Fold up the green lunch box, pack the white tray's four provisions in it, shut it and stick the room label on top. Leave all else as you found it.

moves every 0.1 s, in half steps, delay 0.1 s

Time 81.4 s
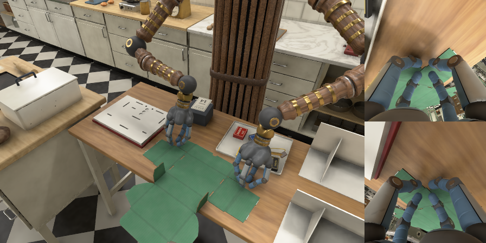C540 R484711463476593471580502439030t500475679i523500678m500525679r475500679e434634563 L557711403476593471575499434030t500525679i523501678m500475679r476500679e666603449

R511502494 L488502512
R506502496497500497500i503501501 L491502509501500503500i503499501
R503502497 L492502507503502503500i504497502
R503502499497498497500i504504502 L495504506503502503500
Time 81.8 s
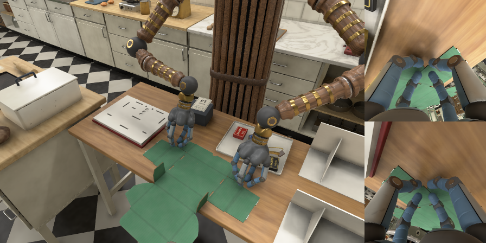C540 R486711461478593470580500440030t500475679i523497677m500525679r475500679e436634562 L556711405475593472575500434030t500525679i522504677m500475679r476500679e666604449

R503502499494498495500 L496502505504500506500i505494503
R502502501493500492500i505506503 L497502503506500507500i506493503
R499502502493498490500i505507503 L497502503507502510500i507492504
R499504502492498490500i506508503 L497504503508502510500i508492504
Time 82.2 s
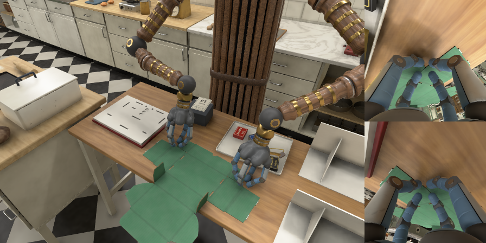C540 R486711461482593467580495441030t500475679i522495677m500525679r475500679e435635565 L555711405472593475574504433030t500525679i522505677m500475679r476500679e667604449

R500502500490498489500i507509504 L498504504512502512500i508491504
R499504502489498486500i508510504 L499504502513502515500i510490504
R499504502488498483500 L499504502512502517500i511489505
R500502500488498483500i510511505 L499504502512502517500i512488505e506494501
